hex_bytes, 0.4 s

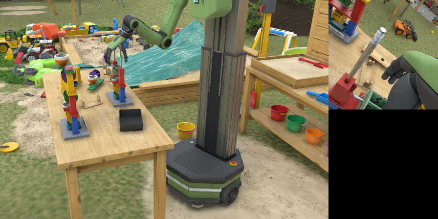R -247 549 1811, 8 100 5, -92 9 -37, 78, tips 15 0 125, 21 93 126, 4 93 125, -12 94 121. Base. Camera 776, 1 42 91, 100 -1 0

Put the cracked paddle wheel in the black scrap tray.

8058078947FD80B801307800800800800800800800800800800800800800800800
